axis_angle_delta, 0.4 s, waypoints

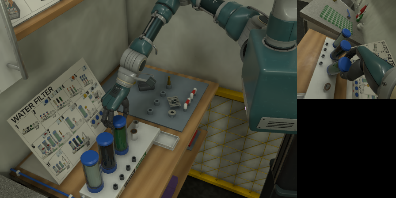R 502 -86 187, 0 0 -100, 60 80 0, 51, tips 14 13 124, 24 79 126, 6 79 125, -10 42 56, -22 42 51. Base. Camera 282 708 962, 10 -76 -64, -99 -12 -2

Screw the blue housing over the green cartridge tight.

position: -0.1 0.0 0.1; rotation: 0.00 0.00 -1.00 28.1; gripper: 3.6; thumb: 0.2 2.0 -0.3; index: -0.1 -1.1 -0.1; middle: 0.0 -1.1 -0.3; ring: 0.0 0.0 0.0; little: 0.1 -0.1 0.0
base: 0.0 0.0 0.0
